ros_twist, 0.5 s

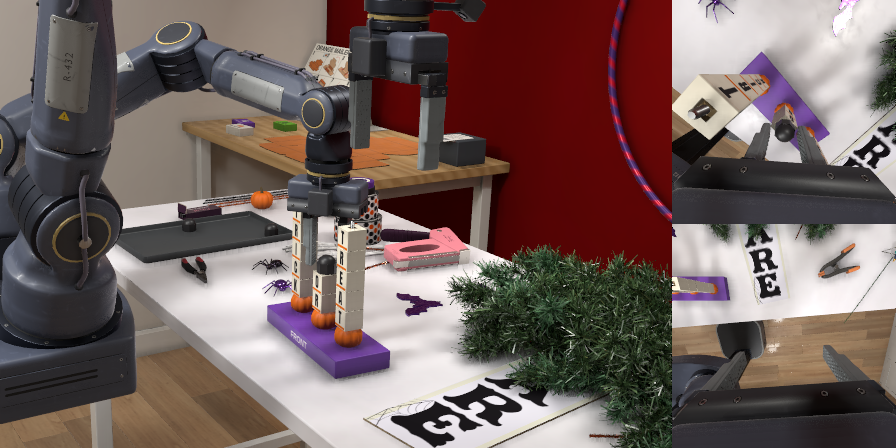R 321 -501 383, 0 0 -100, 0 -100 0, 110. L 462 -157 140, 0 0 -100, 63 -78 0, 38. Base. Camera -251 -1272 571, 53 80 -27, 84 -54 3

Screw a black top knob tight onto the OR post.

right_twist: {linear: {x: 0.000, y: 0.000, z: 0.000}, angular: {x: 0.00, y: 0.00, z: 0.00}}
right_gripper: {position: 0.110}
left_twist: {linear: {x: 0.000, y: 0.000, z: 0.001}, angular: {x: -0.01, y: 0.01, z: 0.00}}
left_gripper: {position: 0.026}
cmd_vel: {linear: {x: 0.000, y: 0.000}, angular: {z: 0.000}}
